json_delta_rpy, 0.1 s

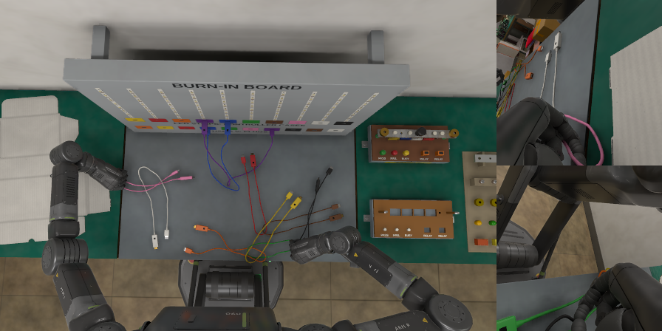R 201 -242 26, 25 23 -94, -68 74 0, 0, tips 18 40 107, 19 51 109, 6 46 62, -10 44 55, -22 42 50. L 426 365 4, 22 -27 -94, 77 64 0, 0, tips 16 -42 107, 19 -51 108, 7 -45 63, -10 -43 56, -22 -42 51. Base. Camera 308 -67 1275, 13 -1 -99, 1 -100 1

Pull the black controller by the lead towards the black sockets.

{"right": {"position": {"x": 1.1, "y": 1.0, "z": -0.7}}}
